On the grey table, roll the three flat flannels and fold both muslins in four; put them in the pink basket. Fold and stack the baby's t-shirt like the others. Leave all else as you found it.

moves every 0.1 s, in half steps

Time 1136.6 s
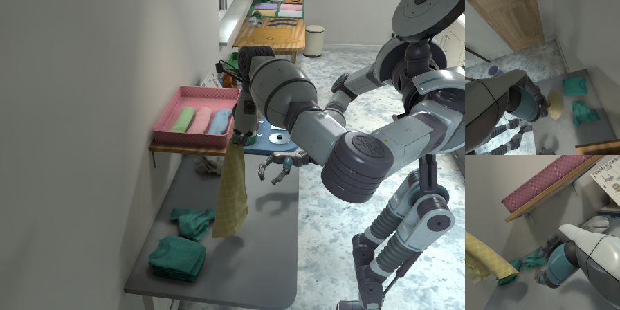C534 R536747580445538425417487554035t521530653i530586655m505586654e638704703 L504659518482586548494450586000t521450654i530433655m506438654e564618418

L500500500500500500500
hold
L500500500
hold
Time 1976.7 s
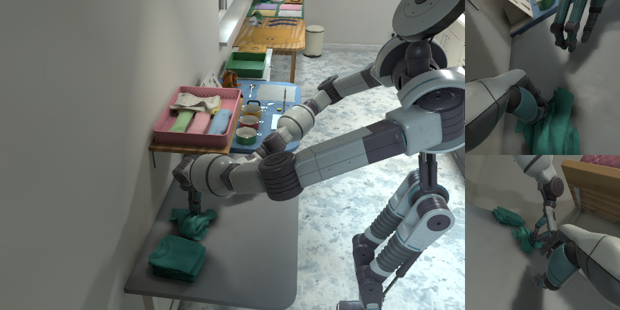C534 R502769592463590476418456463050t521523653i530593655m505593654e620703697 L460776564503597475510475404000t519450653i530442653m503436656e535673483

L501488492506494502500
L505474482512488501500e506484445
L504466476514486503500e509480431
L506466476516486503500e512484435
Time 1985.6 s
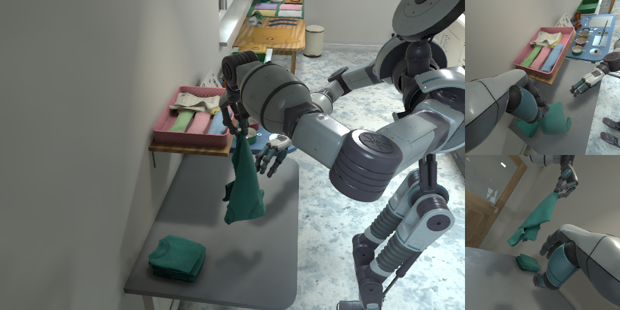C534 R532732571456574449447433448050t521523653i530593655m505593654e633696706 L508657527530595492563474426000t519450653i530442653m503436656e567615416

R502494496500498500500 L502486500
hold
hold
hold
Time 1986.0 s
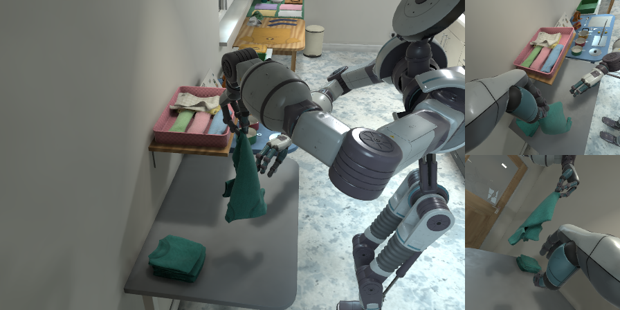C534 R533732570457574449446433448050t521523653i530593655m505593654e632696707 L508657528530595491562474426000t519450653i530442653m503436656e567615416

hold
R498500500
hold
hold
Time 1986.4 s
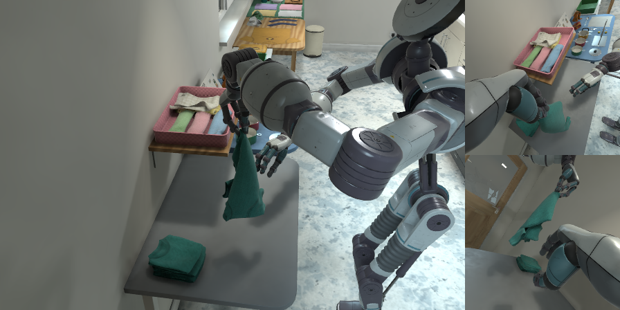C534 R532732570457574449447433448050t521523653i530593655m505593654e632695706 L508657528530595491562474426000t519450653i530442653m503436656e567615416

hold
hold
hold
hold
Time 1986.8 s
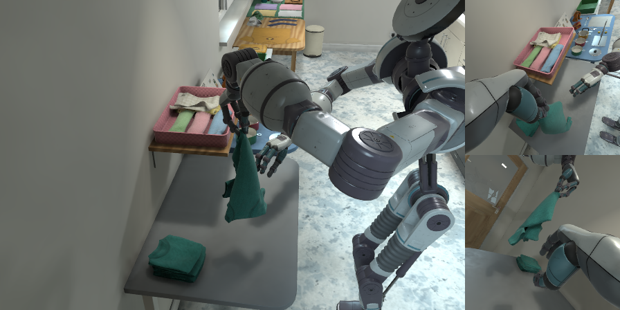C534 R532732570457574449447433448050t521523653i530593655m505593654e632695706 L508657528530595491562474426000t519450653i530442653m503436656e567615416

hold
hold
hold
hold
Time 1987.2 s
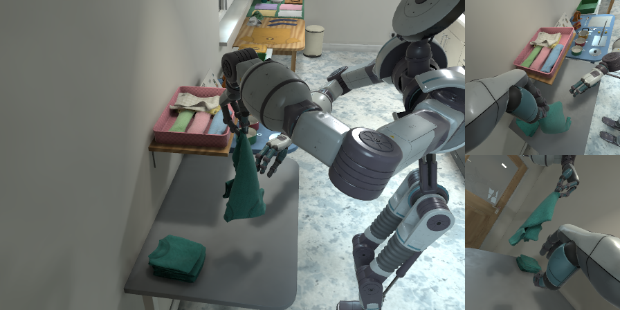C534 R532732570457574449446433448050t521523653i530593655m505593654e632696706 L508657528530595491562474426000t519450653i530442653m503436656e567615416

hold
hold
hold
hold
hold
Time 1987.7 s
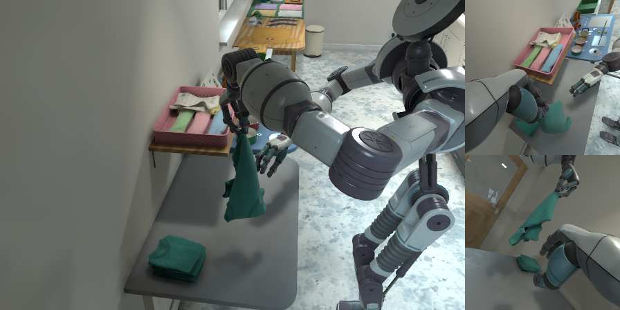C534 R532732570457574449446433448050t521523653i530593655m505593654e632696706 L508657528530595491562474426000t519450653i530442653m503436656e567615416

hold
hold
R494480496499504488500t500497500i500503500m500503500
R487462491498508474500t500495500i500505500m500505500
R483450487498508468500
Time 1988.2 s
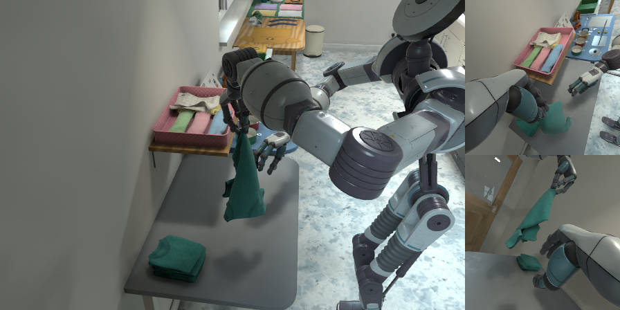C534 R531727569463578450438439451057t521520653i530597655m505597654e627690708 L508657528530595491562474426000t519450653i530442653m503436656e567615416

R485456487500508466500
R485454489500508466500
R487452489500508466500
R487452489500508466500
